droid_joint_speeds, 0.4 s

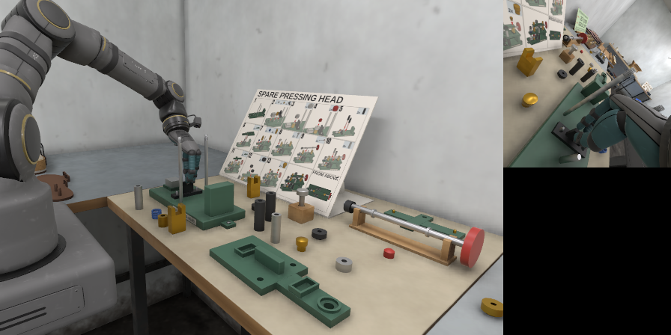R joints -66 48 -46 86 1 80 120, 438 148 883, -4 -3 -100, -11 -99 3, 6, tips 12 26 105, 18 43 106, 3 46 105. Torso joints 511. Base. Camera 43 -533 1117, 63 73 -25, 76 -65 3

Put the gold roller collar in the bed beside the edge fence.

[-0.13, -0.37, -0.14, -0.12, -0.26, 0.33, -0.22, 0.55, 0.000, -0.033, 0.000, -0.001, 0.047, -0.002, 0.000, 0.038, -0.001, 0.000, 0.000, 0.000, 0.000]
